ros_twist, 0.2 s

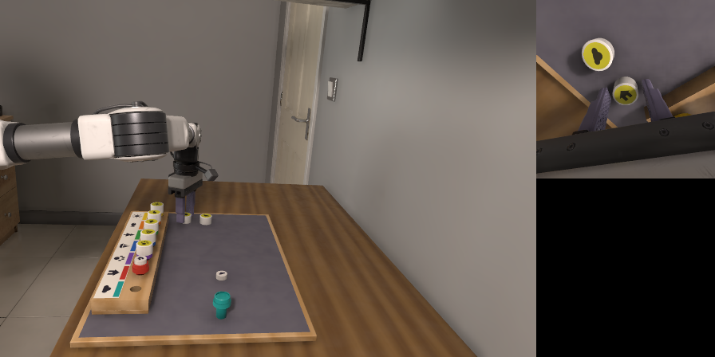R 729 178 32, 1 0 -100, -64 -76 -1, 45. Base. Camera 478 -851 459, 41 87 -28, 91 -41 9

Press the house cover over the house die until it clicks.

twist: {linear: {x: 0.000, y: 0.001, z: -0.002}, angular: {x: 0.00, y: 0.00, z: 0.00}}
gripper: {position: 0.005}
cmd_vel: {linear: {x: 0.000, y: 0.000}, angular: {z: 0.00}}
